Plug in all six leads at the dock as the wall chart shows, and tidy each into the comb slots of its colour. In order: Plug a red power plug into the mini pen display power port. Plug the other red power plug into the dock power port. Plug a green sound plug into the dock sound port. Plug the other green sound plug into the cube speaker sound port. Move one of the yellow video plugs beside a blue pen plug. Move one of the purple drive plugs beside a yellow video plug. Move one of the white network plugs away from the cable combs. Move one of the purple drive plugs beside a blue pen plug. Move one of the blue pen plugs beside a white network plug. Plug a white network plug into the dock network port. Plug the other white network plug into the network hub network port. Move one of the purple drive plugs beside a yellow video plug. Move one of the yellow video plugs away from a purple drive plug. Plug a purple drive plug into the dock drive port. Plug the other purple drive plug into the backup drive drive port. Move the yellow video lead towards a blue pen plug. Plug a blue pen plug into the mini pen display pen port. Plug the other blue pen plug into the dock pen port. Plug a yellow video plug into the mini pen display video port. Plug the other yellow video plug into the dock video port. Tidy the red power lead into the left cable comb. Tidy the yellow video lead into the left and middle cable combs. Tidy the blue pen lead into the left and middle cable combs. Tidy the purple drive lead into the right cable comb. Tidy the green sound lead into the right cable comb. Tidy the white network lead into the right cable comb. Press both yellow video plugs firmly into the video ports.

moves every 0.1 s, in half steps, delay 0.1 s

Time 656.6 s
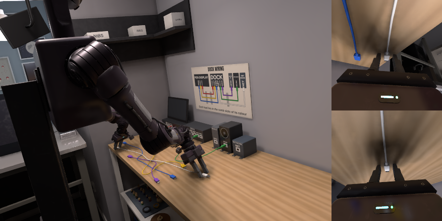C513 R522639485535586463572500569034e480563422 L391639618457585530443500418034e367551541

R499498496502500500466 L499496496500500500466
hold
R499498496500500500500
hold
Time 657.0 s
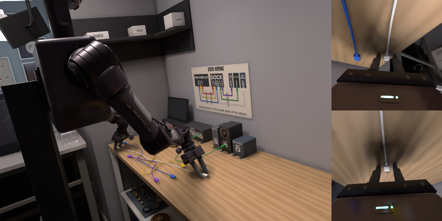C513 R522639485535586464572500569034e480564422 L391639617457585530442500418031e367551541

hold
hold
hold
hold
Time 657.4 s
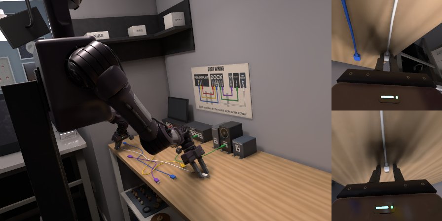C513 R522639485535586464572500570027e480563422 L391639617457585530443500418015e367551541

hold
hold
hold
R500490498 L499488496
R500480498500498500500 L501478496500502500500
